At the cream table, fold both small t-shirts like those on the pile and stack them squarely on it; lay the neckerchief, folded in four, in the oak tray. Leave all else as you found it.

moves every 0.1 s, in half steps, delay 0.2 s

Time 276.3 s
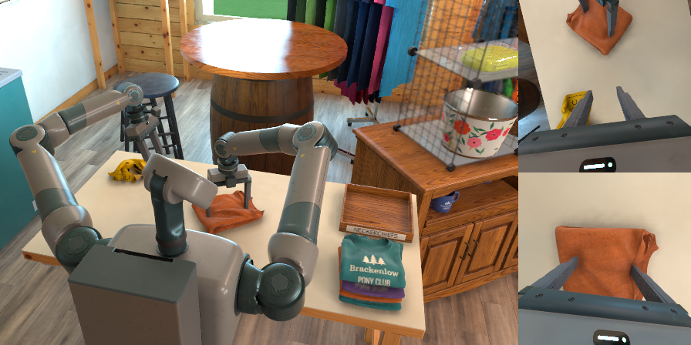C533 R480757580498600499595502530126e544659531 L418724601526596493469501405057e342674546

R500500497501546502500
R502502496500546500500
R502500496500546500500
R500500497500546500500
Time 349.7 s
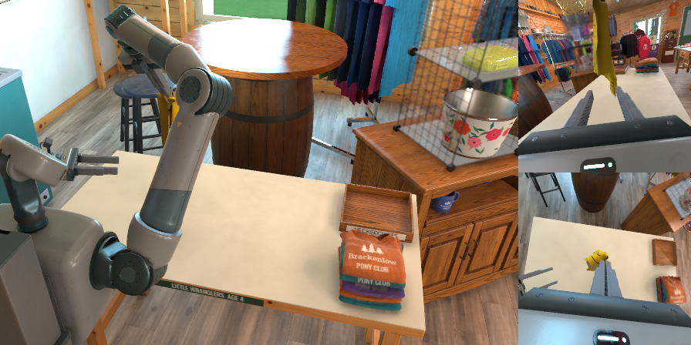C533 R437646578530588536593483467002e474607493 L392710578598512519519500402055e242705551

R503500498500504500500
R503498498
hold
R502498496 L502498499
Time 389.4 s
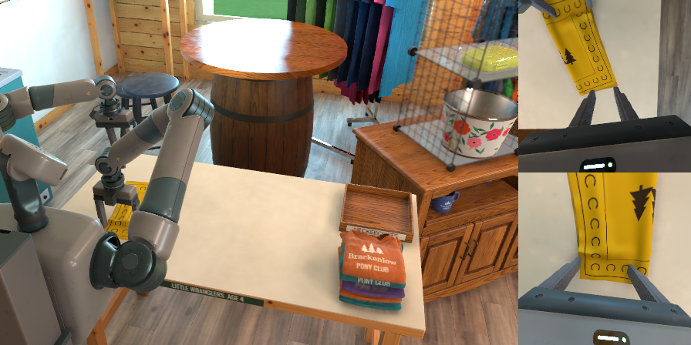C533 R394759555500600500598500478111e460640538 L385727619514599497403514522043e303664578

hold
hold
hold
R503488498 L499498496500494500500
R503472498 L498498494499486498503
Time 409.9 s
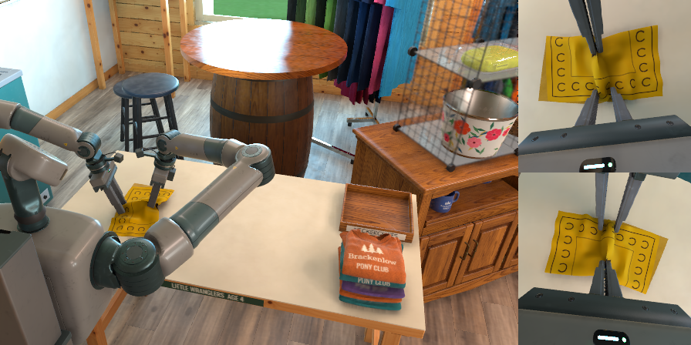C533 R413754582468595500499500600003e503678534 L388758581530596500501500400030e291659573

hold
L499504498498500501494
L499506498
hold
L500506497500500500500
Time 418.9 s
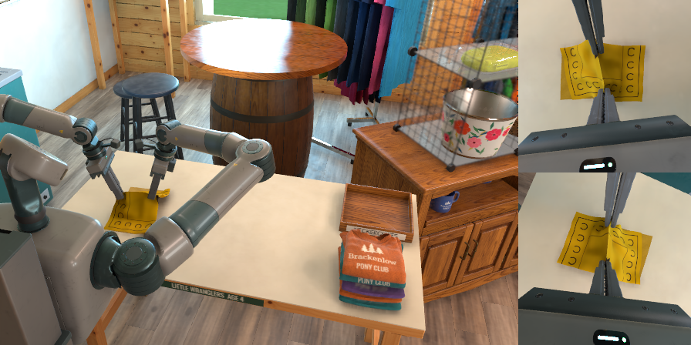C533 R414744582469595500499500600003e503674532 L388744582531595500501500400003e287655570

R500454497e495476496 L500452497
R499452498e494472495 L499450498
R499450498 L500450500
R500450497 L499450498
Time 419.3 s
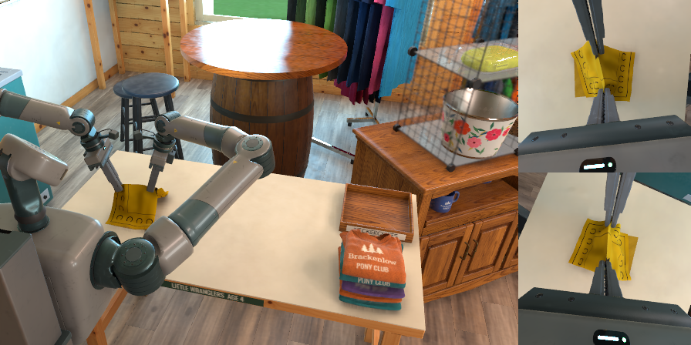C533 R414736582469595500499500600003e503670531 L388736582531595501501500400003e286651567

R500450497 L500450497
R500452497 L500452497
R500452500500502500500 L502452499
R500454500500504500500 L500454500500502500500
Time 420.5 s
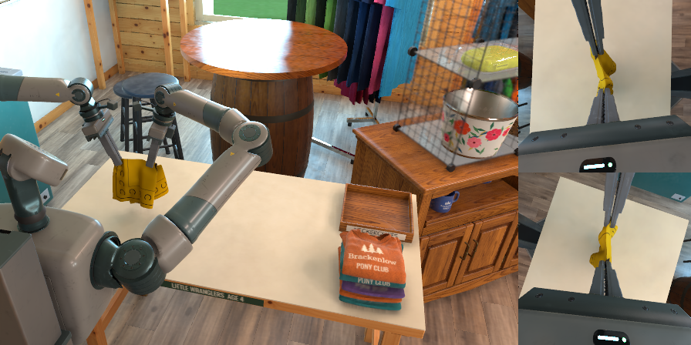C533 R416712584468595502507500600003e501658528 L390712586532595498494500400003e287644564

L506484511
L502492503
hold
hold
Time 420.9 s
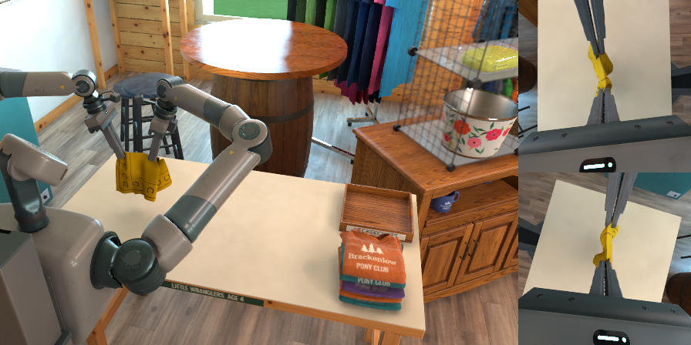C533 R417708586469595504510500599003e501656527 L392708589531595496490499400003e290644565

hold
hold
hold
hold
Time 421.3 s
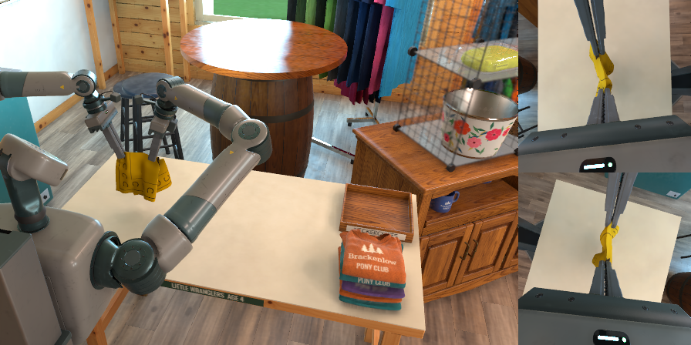C533 R417708586469595504510500599003e501656527 L392708589531595497490500400003e290644565

hold
hold
hold
hold
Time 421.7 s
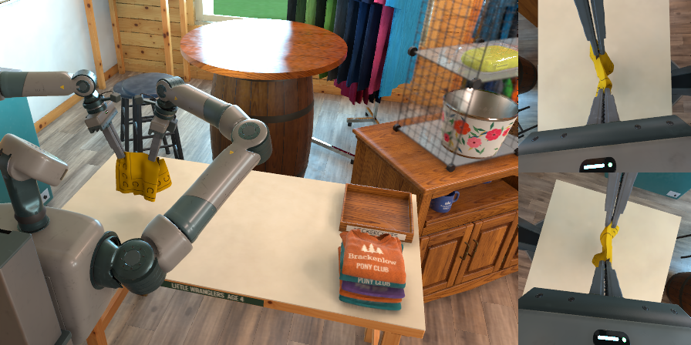C533 R417708586469595504510500599003e501656527 L392708589531595497490500400003e290644565

hold
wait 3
R504496512500502500500e492494503 L504496512503502500500
R508492527502504499500e488494507 L506492528
R514488547504504499500 L514488550504504499500
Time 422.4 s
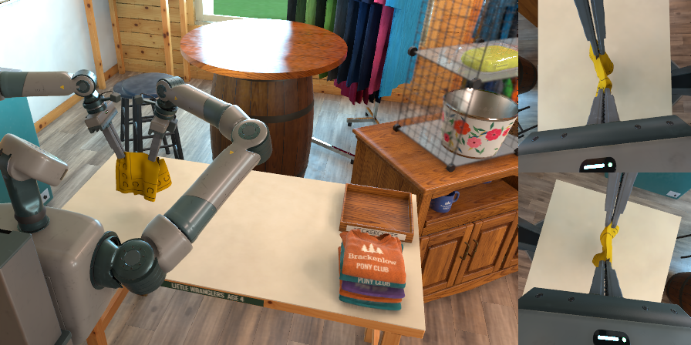C533 R417708586469595504510500599003e501656527 L392708589531595497490500400003e290644565

R518488559504506499500 L517486565504506499500
R521486570504506499500 L520484575506508498500e543512520
R521484572506506498500 L522484577507508499500
R521484572507506499500 L521482580509506498500
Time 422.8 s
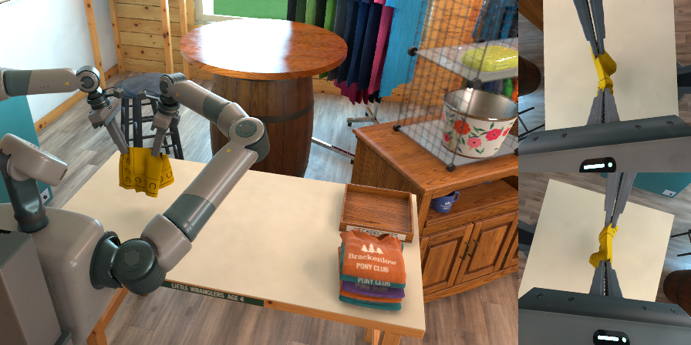C533 R419707593469595506513498599003e498656528 L394707597532595498488501401003e294645567

R521484572507508499500 L520484578509506498500
R522484571507508499500 L520484578507506499500
R521484572506508498500 L522484577507506499500
R521484572508506497500 L523482578507506499500
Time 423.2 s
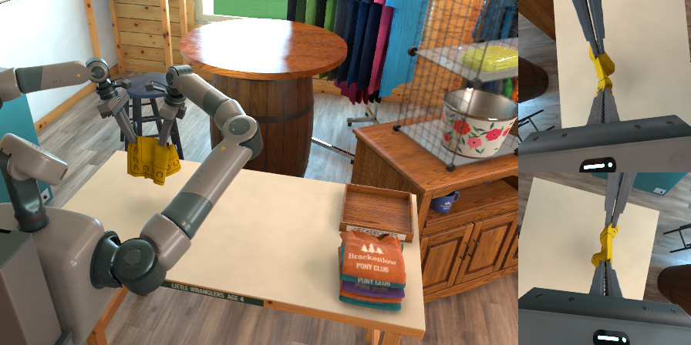C533 R423704607469595510516495599003e493656532 L398704611532595499483505402003e302647570

R521484570508506497500 L520484575509506498500
R518486559506506498500 L517486565507506499500
R514488545504506499500 L512490549
R507492525 L508492527504502499500
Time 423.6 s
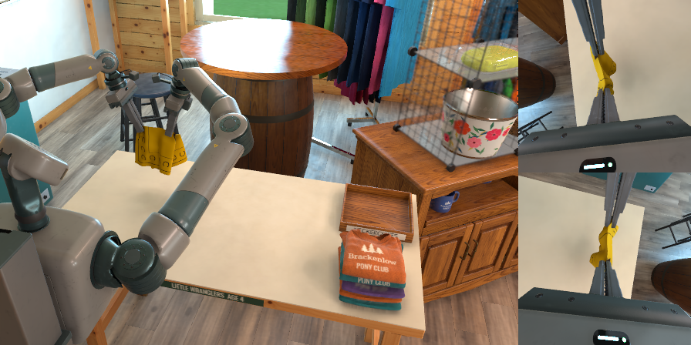C533 R427702620471595514520492598003e487657537 L402701625533595501479508402003e312650573

hold
R500498500 L500496500
hold
R500498497502500499500
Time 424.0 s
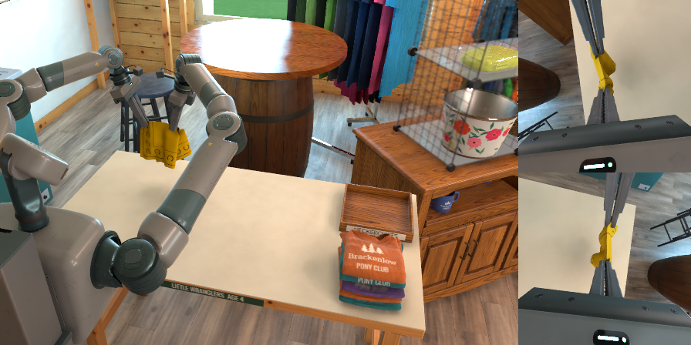C533 R429701626471594516522491597003e483657539 L404701632533594503478511403003e318652574

hold
hold
hold
hold
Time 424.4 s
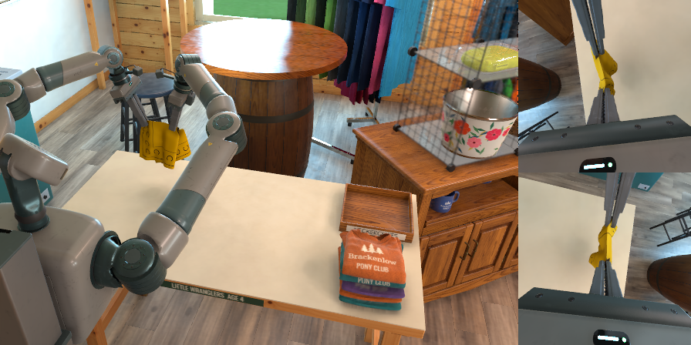C533 R429701626471594516522490597003e483657539 L404700632533594503478511403003e318652574

B500498500
B500494500
B500487500
B500481500
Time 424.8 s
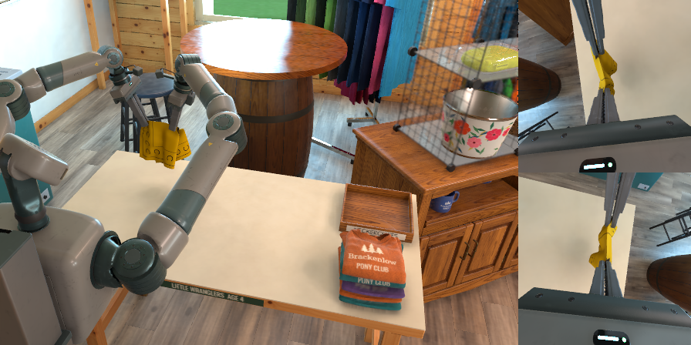C533 R429701626472594517522490597003e483657539 L404700632533594503478511403003e318652574

B500475500
B500469500
B500463500
B500458500
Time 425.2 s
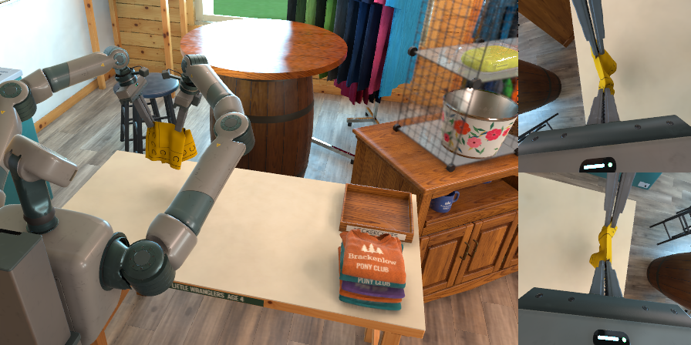C533 R436701624472594517522490597003e490657538 L411700630533594503478511403003e325652573

B500453499
B500449499
B500444500
B500440500
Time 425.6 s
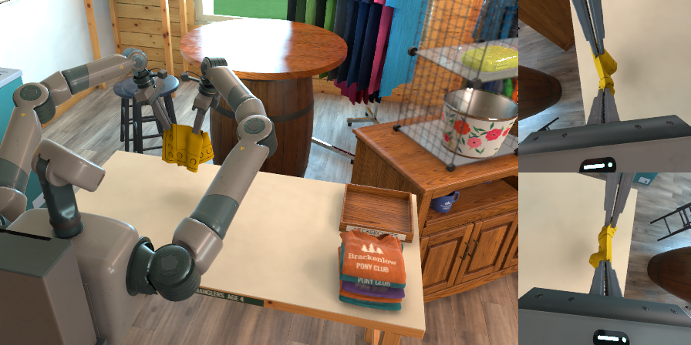C533 R453701621472594517522490597003e507657534 L428700626533594503478511403003e342652569

B500436500
B500433499
B501430499
B501428499
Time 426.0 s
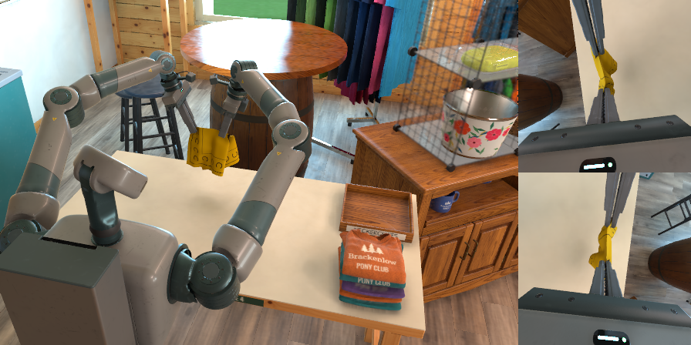C533 R477701615472594517523490597003e531657528 L452700621533594503478511403003e366652564

B500426500
B500425500
B500424499
R500498497 B500423499
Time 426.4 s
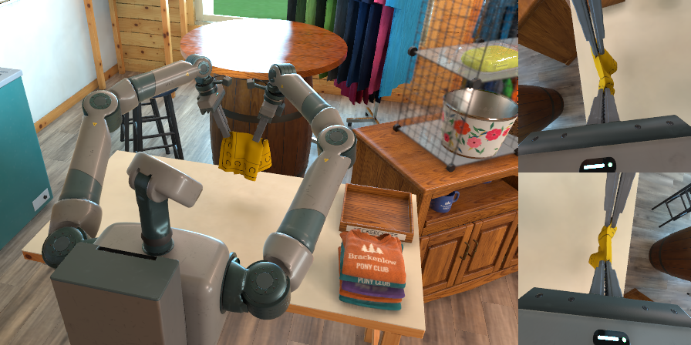C533 R507701609472594517523490597003e561657522 L482701615533594503478511403003e396652557

B500423500
B500425500
R499498498 B500426499
B500427499
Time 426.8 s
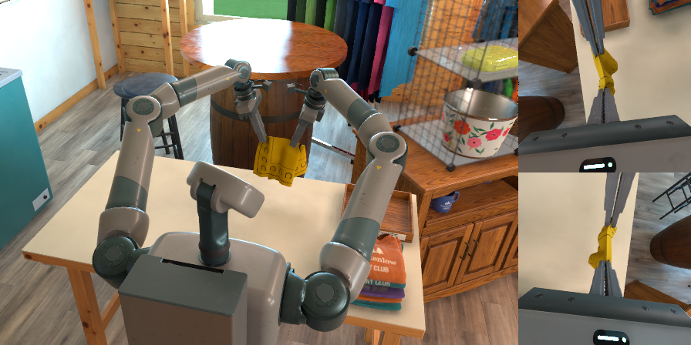C533 R539701601471594517523490597003e593657515 L514700607533594503477511403003e428652550

B500429500
B500432500
B500436499
B500439499
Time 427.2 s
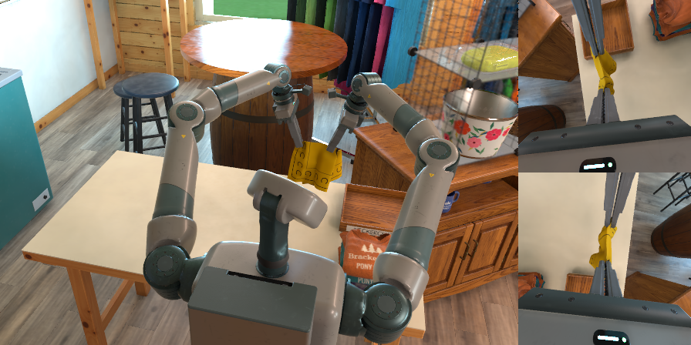C533 R569701595471594517523490597003e623657508 L544700600533594503477511403003e458652543

B500443500
B501447500
B501452499
B500457500
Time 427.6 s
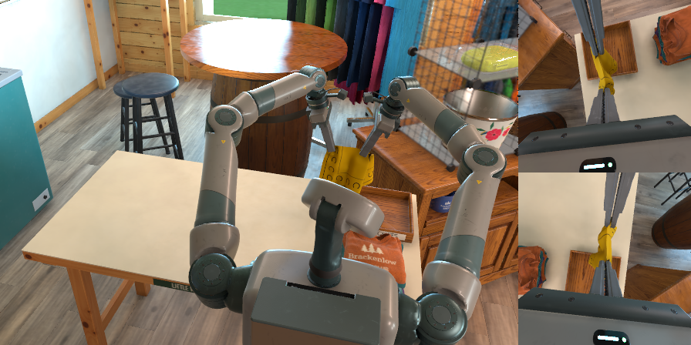C533 R595701589471594517523490597003e648657502 L570700594533594503477511403003e484652538

B500462500
B500467500
B500473500
B500479500
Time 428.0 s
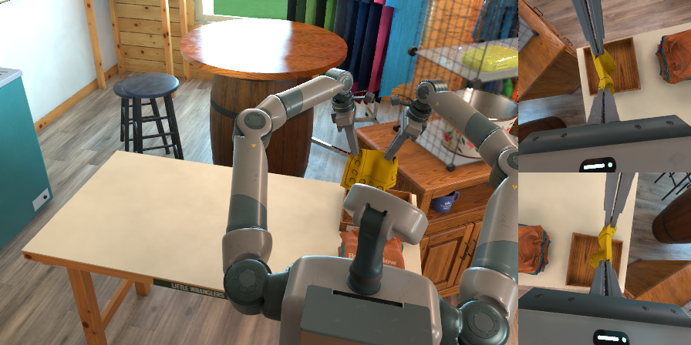C533 R613701585471594517523490597003e666657498 L589700590533594503477511403003e502652534

B500486500
B500492500
hold
hold
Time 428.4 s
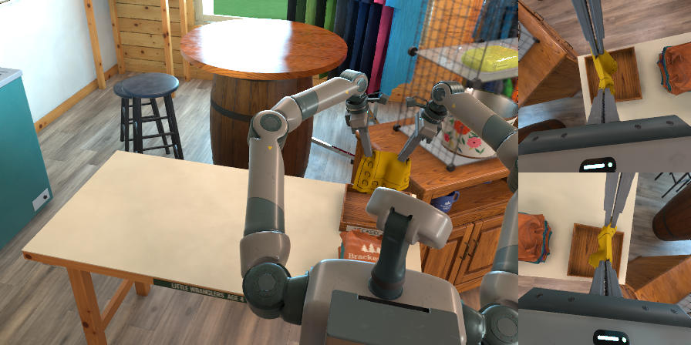C533 R623701583471594517523490597003e675657495 L598700588533594503477511403003e511652532

hold
hold
hold
R500498497
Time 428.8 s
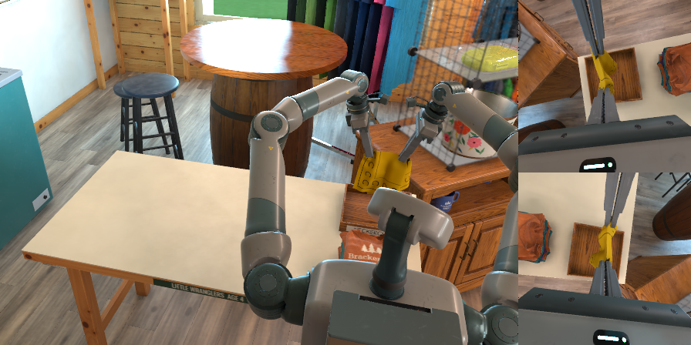C533 R623701582472594517523490597003e676657495 L598700588533594503477511403003e512652532

hold
R501498502502500499500 L500498503502500499500
R504498512504500499500 L504498512504500499500
R510498525509500498500 L510498525509500498500
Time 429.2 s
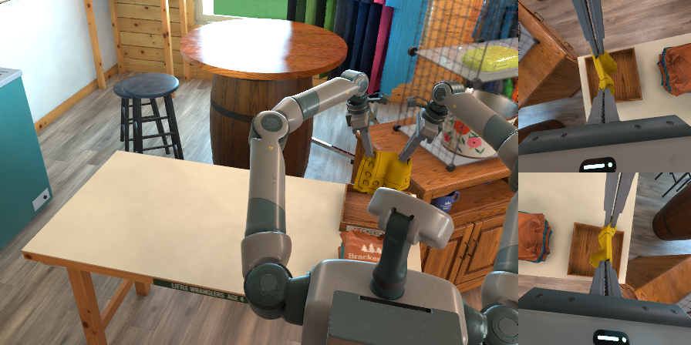C533 R623701582472594517523490597003e676657495 L598700588533594503477511403003e512652532

R515498539513500497500 L514498537512500499500
R517498548515500496500 L517498548515500496500
R518498552516500495500 L516498553518498497500
R516498553516500495500 L516498553518498497500
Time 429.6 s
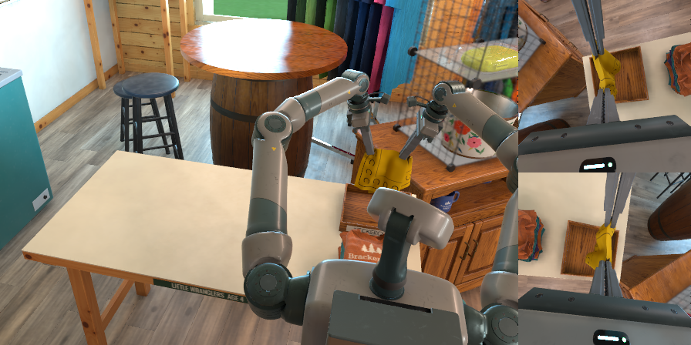C533 R625701588472594522523484596003e675658496 L600700593534594507477516404003e514653532

R516498553518498497500 L514498555518498497500
R516498556519498495500 L514498555518500497500
R515500559519500495500 L514500557519500495500
R515502562522500496500 L514502560522500496500
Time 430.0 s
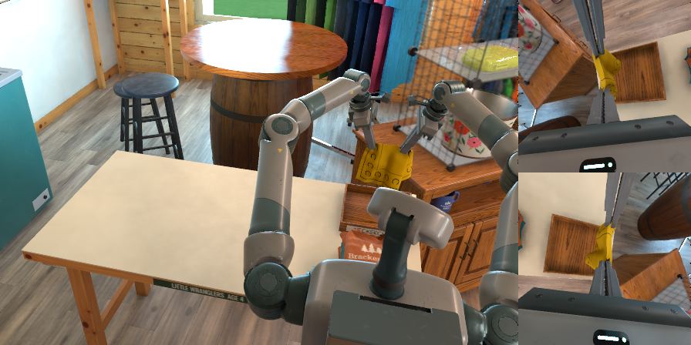C533 R628701598474592530522475594003e672659498 L603700603536592516478525406003e519655533

R515504562524500494500 L512504564524500494500
R514506560525500493500 L513506563525500493500
R512508554525502493500 L513510556525500493500
R510516543522502496500 L509514541522500496500
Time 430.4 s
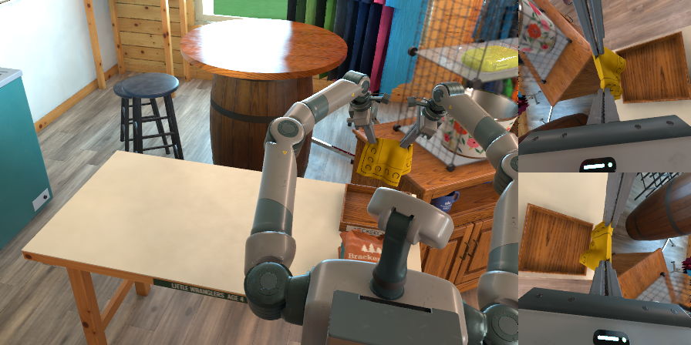C533 R630701609477588542520463591003e669662500 L606701615539588527479537410003e523657533

R506524528516500498500 L505522526515500496500
R505536516509500498500 L504536515510500497500
R503548510 L503550510
R501554504504500499500 L499556506
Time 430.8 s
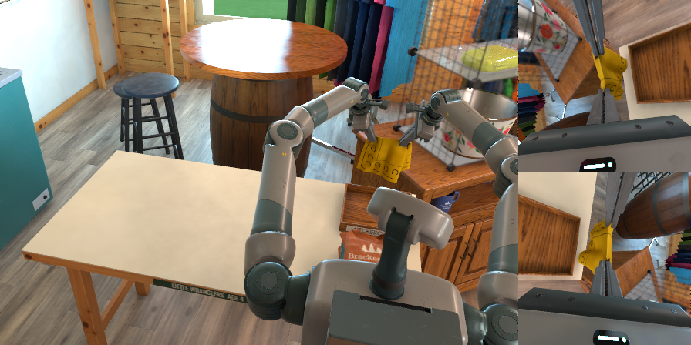C533 R632705616479583552519452585003e671665501 L607705622541583537480548415003e522660535

R499552498 L497552500e495522506
R499542486 L497544487502500499500e484512505
R494536469 L494534469e471502502
R490530457e533502484 L489528456e461500502
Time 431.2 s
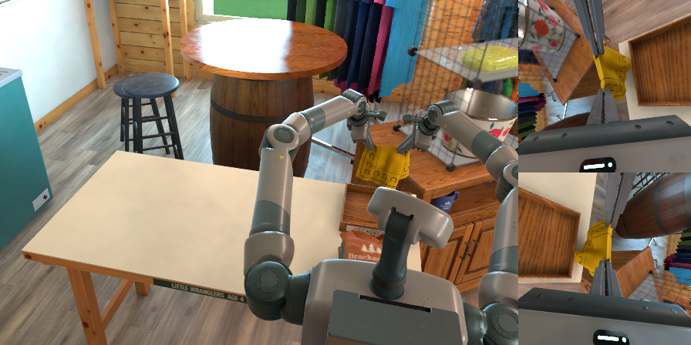C533 R632714618480582553519450584003e674669501 L608715623542582539481550415003e520665536

R487528447 L487528447
R488526446 L486526445
R488526446 L487526447498500501500
R489526450497500500500 L488526449
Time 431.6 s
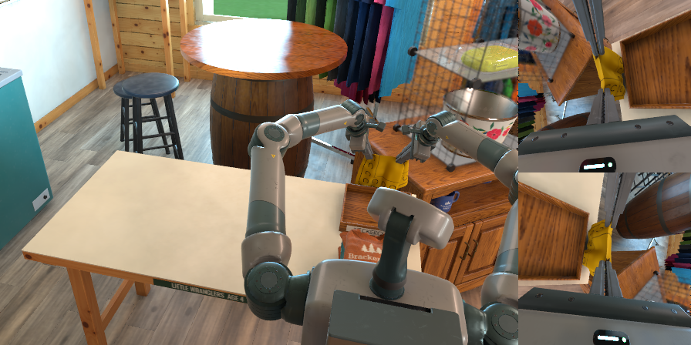C533 R631720611480582554519449584003e680670498 L606720616542582540481550416003e512663536

R488526451 L489528450
R488526451 L488526451
R489526450498500501500 L488526451497500500500
R492522453497500502500 L489522456
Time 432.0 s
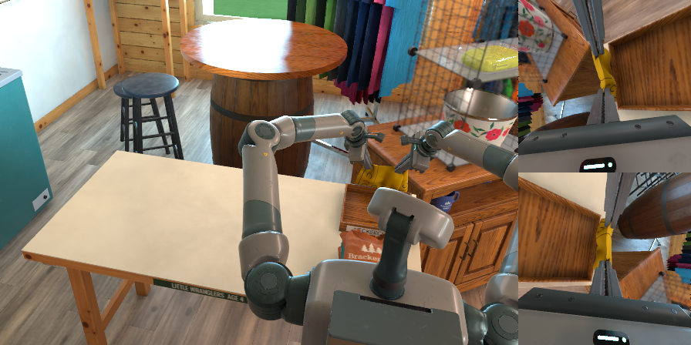C533 R629725602480582553519450584003e687669494 L604725608541582539481550415003e505661535

R491518462 L491518462
R495512474 L494512472
hold
hold
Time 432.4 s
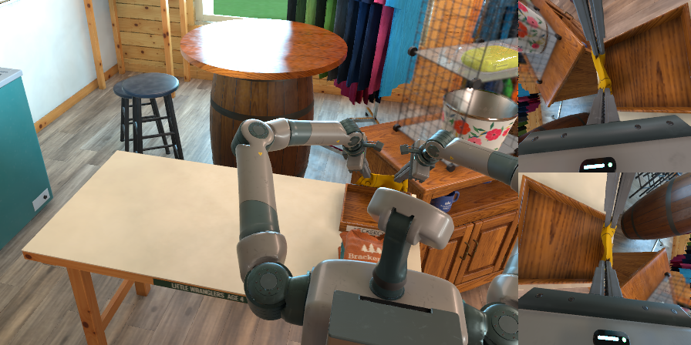C533 R627729595479583552520451585003e691669491 L603729601541583538481549415003e501660534

hold
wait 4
R497500492 L497500492
R496504485499500498500 L496504485498500501500
R494510476 L494508476
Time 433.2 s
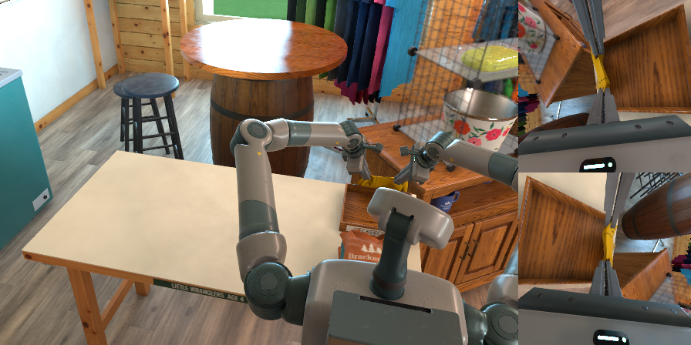C533 R627730594479583552520452585003e692670490 L602730600541583538481549415003e500660534

R494512469497500500500 L492512471
R491516466 L491514466498500501500e493496498
R493516465 L490516465e493496498
R491518466497500500500 L490516465496502501500e493498498
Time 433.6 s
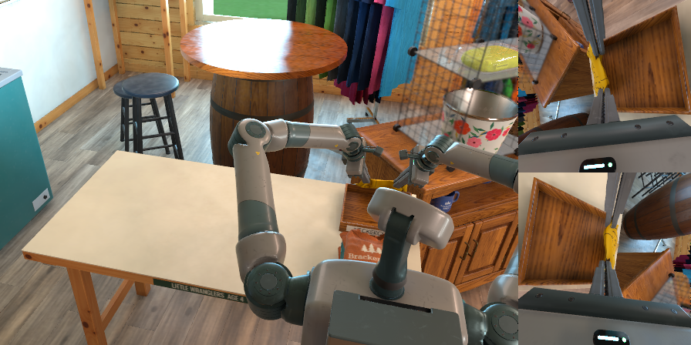C533 R626732590479583551520452586003e693669489 L601732596541583537481548414003e499659534

R493518465 L491518466e492502499
R491520466497500500500 L490520467e493504501
R491520466 L491520466498500501500
R491520466496500501500 L491518466498500501500
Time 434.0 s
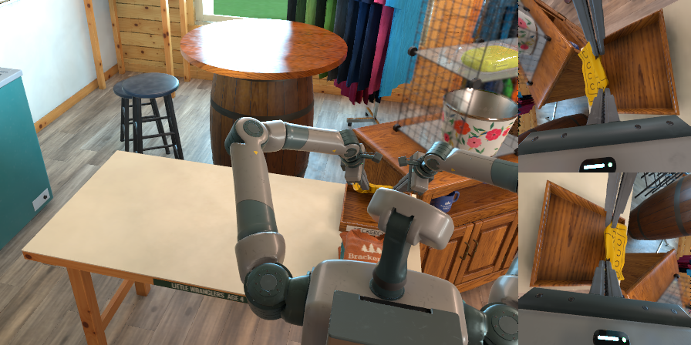C533 R625735584479584550519453586003e695670488 L600735590541584536480546414003e497658533

R491520466e505502496 L491518466497500502500
R493520468 L493520468
R493522468497500500500 L493522468496500501500
R493520468 L493522468
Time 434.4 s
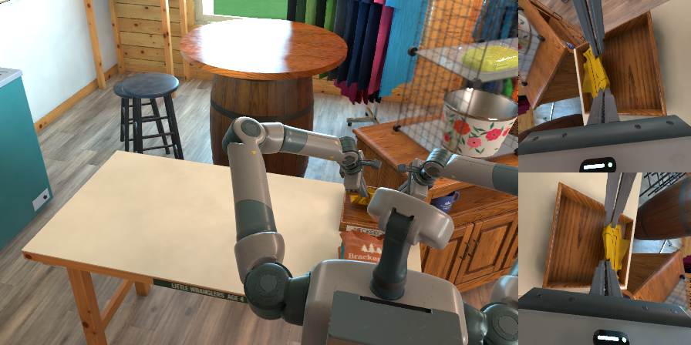C533 R623739579479585549520455587003e697670486 L599739585540585535480545413003e495657532

R494522469496500501500 L493524468
R494524469 L491524469497500500500
R494524469496500501500 L491524469496500501500
R492526471496500501500 L491524472
